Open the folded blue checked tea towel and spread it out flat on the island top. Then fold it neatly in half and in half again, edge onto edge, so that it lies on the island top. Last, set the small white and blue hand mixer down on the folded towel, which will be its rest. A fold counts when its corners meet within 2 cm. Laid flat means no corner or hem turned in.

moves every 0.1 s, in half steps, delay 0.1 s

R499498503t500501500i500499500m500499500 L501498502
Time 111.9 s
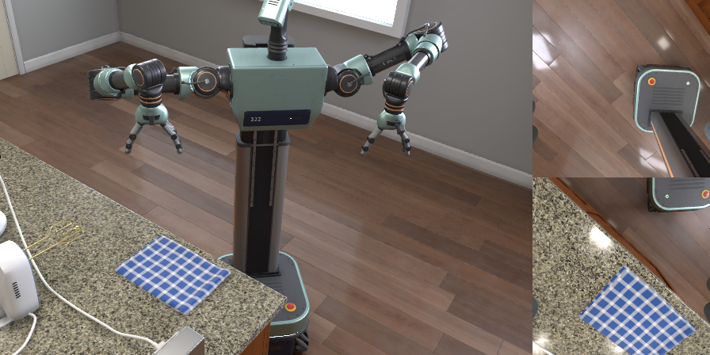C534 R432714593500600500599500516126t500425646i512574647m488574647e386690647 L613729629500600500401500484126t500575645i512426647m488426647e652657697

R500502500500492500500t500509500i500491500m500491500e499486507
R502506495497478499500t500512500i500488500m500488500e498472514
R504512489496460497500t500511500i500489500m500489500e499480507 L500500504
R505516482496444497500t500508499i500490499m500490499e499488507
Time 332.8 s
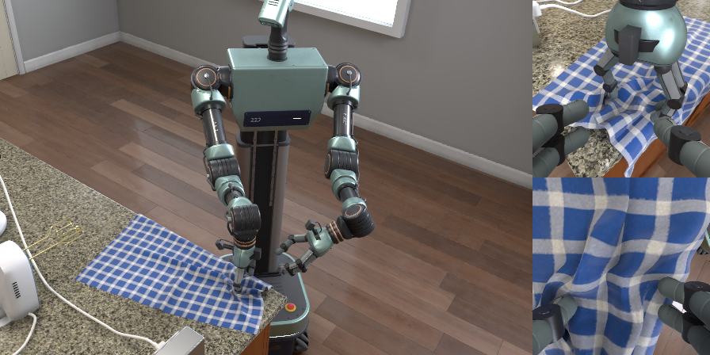C534 R502782530501600505527495596063t500456645i512536647m488537647e483740604 L529760529415550484481500598049t500534645i512467647m488467647e576737618

R493498490497504499500t500514499i500490499m500491499
R493498490497504499500t500511499m500492499
R496498491498504501500
R496496491498504501500t500503500i500496500m500496500
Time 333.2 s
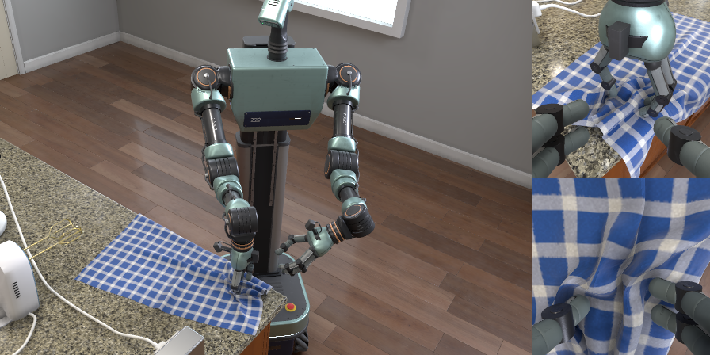C534 R501783527502600504529496595043t500468644i512528646m488529646e482738602 L529760529415550484481500598049t500534645i512467647m488467647e576737618

R494498492498504501500t500501501
R493498490t500500501
R493498490500504500500
R494498492500504500500
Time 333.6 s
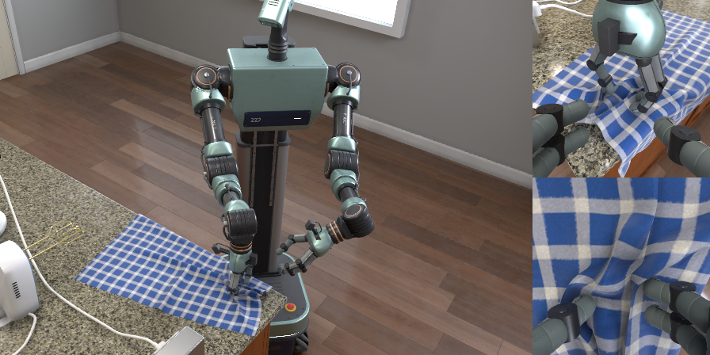C534 R499783524501600503532497595037t500471645i512525646m488526646e482736600 L529760529415550484481500598049t500534645i512467647m488467647e576737618

R494496492498504501500
R493498490498504501500
R493498490t500499500m500500501
R494498492499504498500
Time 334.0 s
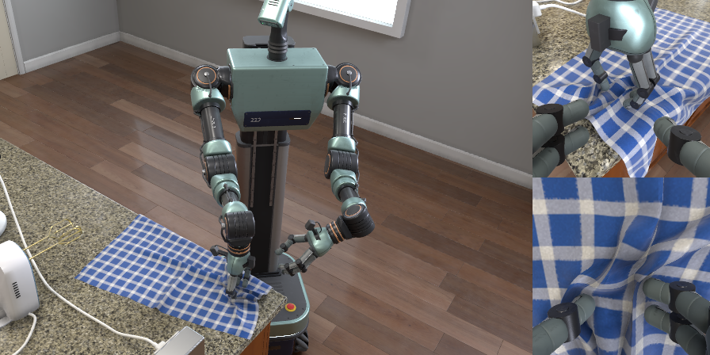C534 R498783522501600502535498594037t500471645i512525646m488525646e481733598 L529760529415550484481500598049t500534645i512467647m488467647e576737618

R497496493
R496498497498502501500
hold
R500498504
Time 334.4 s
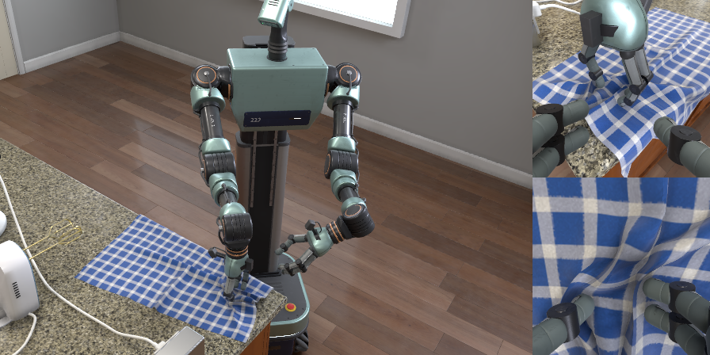C534 R497783520501600502537498593038t500470645i512525646m488526647e480731597 L529760529415550484481500598049t500534645i512467647m488467647e576737618

hold
hold
hold
hold
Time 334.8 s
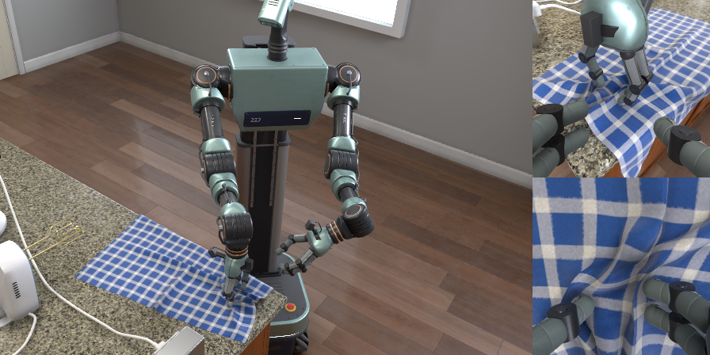C534 R497783520501600502537498593038t500470645i512525646m488526647e480731597 L529760529415550484481500598049t500534645i512467647m488467647e576737618

hold
hold
hold
hold
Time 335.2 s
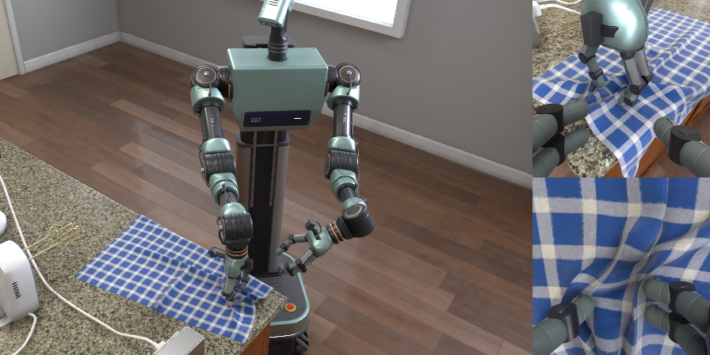C534 R497783520501600502537498593038t500470645i512525646m488526647e480731597 L529760529415550484481500598049t500534645i512467647m488467647e576737618

hold
hold
hold
hold
